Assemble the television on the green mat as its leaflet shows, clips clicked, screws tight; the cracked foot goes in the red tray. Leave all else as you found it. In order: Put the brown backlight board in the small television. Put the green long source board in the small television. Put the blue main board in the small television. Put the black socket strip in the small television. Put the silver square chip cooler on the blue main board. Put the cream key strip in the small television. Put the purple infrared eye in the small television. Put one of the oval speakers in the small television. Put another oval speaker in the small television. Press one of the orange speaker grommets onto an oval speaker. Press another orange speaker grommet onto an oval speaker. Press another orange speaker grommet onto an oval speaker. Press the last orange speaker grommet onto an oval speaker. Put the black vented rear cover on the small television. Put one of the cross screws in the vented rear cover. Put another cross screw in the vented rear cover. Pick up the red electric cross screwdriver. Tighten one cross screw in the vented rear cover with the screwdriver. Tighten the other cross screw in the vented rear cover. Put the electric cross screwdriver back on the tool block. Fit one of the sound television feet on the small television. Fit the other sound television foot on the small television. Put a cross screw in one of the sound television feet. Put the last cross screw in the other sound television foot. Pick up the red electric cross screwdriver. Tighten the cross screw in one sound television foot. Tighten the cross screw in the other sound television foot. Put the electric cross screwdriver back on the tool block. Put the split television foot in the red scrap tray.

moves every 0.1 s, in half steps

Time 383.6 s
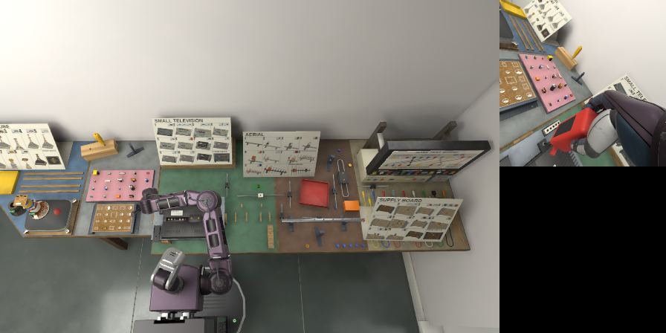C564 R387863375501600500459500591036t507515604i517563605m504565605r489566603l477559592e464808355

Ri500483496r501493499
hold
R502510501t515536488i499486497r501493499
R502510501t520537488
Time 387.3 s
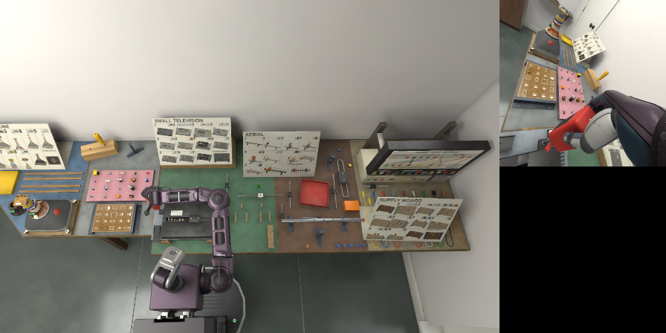C564 R388863376502600500421501561034t522517604i515565605m502563605r489560602l477559592e474815358

R499486497
R500488496500498500500t496533487i502478494r501498500
hold
R500500500t494533487r500498500
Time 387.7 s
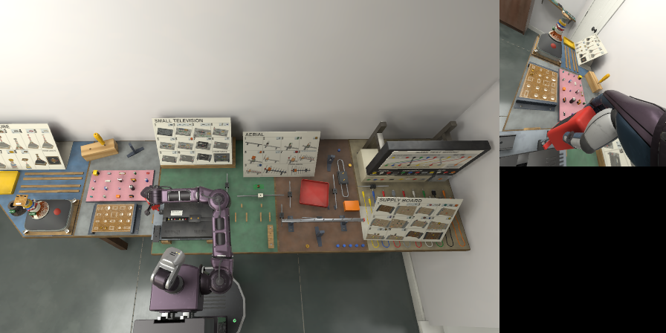C564 R388861375501600500419501558034t522517604i515565605m501562605r490560602l477559592e474814358

Rt493533487
hold
Rt494534487r500496499
hold
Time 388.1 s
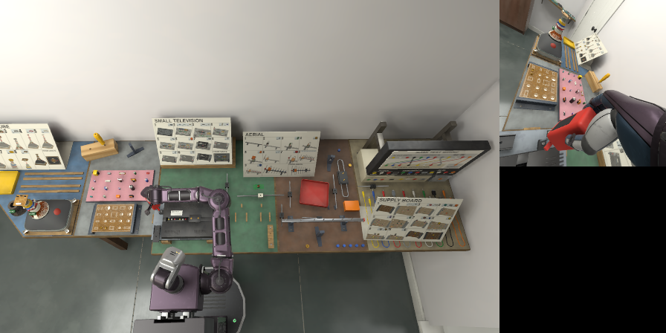C564 R388861376501600500419501558035t518516605i516565605m501563605r489561602l477559592e474814358

R500498496t495534487
hold
hold
Rt497535487i501480495m502489496r501495499
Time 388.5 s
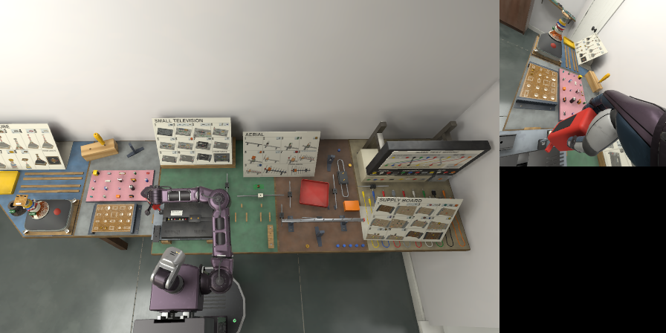C564 R388861375501600500419501558036t514516604i516564605m501564605r489563602l477559592e474814358

hold
hold
R499486497
R502472496
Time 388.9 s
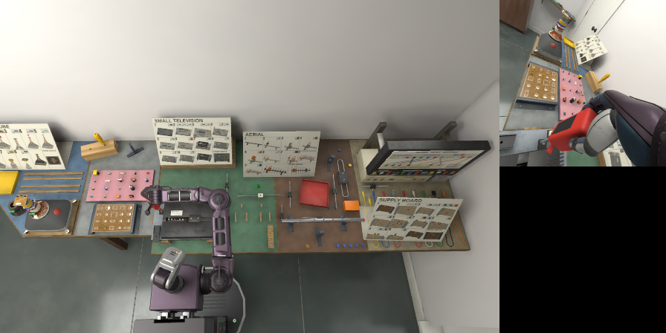C564 R388861375501600500419501558036t510515604i517564605m503564605r489564603l477559592e474814358

R508454497
R517448498
R532456499
R546474499501502498500t502535487r500494499e544478494
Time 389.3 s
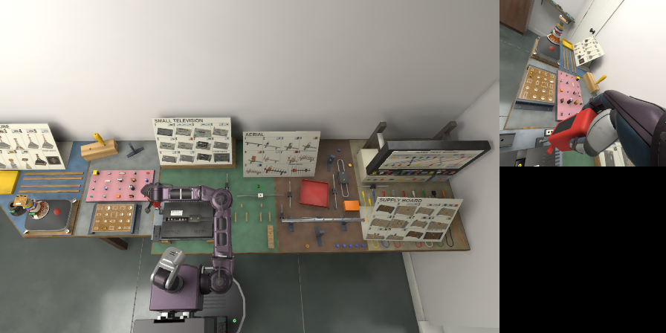C564 R391853375501600500419501558036t510515604i517564605m503564605r489565603l477559592e477810357

R555486499503504499500
R557492498
R557494498501504498500
R559496499
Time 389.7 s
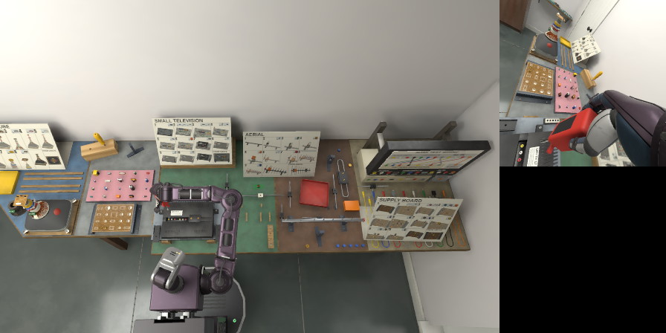C564 R402851376502600501420501560036t510515604i517564605m503564605r489565603l477559592e488808356

R570496500501504498500t503535487
R588496501501504498500
R608496500504506497500e600498469
R622498500504508497500
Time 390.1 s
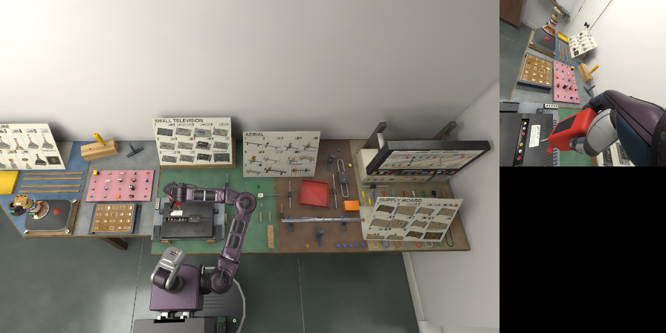C564 R416851376502600502422501562036t510515604i517564605m503564605r489565603l477559592e503809352

R628498501502508496500
R626498500502508496500
R619498501502506496500t504535487
R607496502502506496500
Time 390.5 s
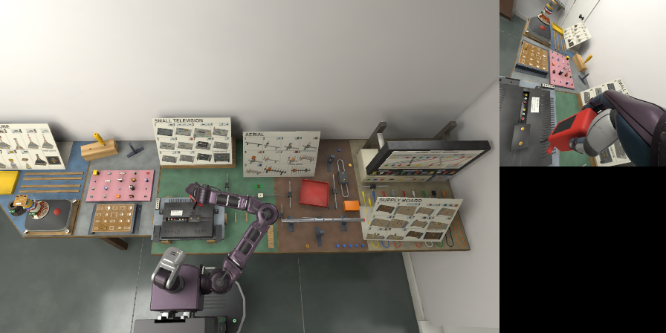C564 R444851376504600504425500567036t511515604i517564605m503564605r489565603l477559592e524812341

R588498501502504496500e564510446
R567504501502504496500e548508455
R546518499
R530532500499502497500
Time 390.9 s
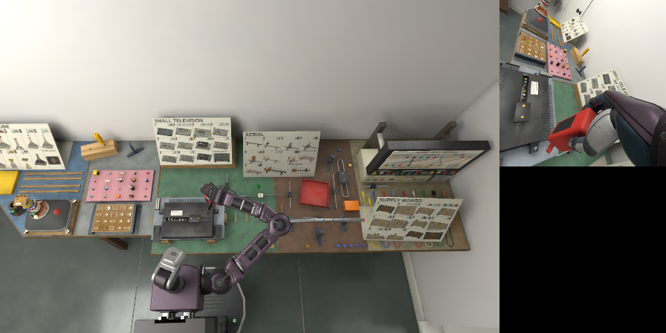C564 R457852377505600505427501568036t512515605i517564605m503564605r489564602l477559592e534815332

R516536499
R505530498
R499516497
hold
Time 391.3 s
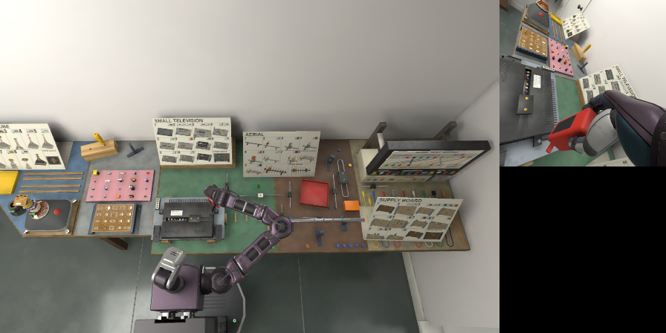C564 R461858377506600504427502569036t512515605i517564605m503564605r489564602l477559592e536818331

R496498498
hold
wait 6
R496498500
hold
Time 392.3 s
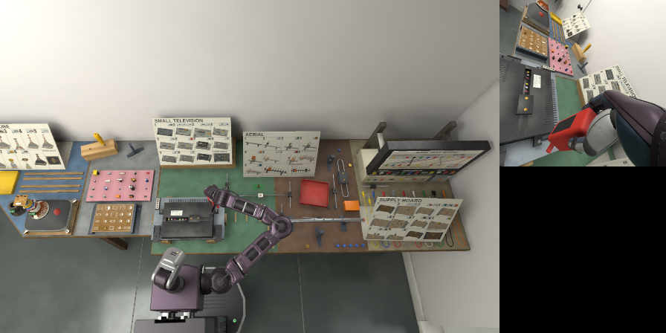C564 R461859377506600504427502569036t512515605i517564605m503564605r489564602l477559592e536818331

hold
R499496497
R499496497
R497498496
R495502497
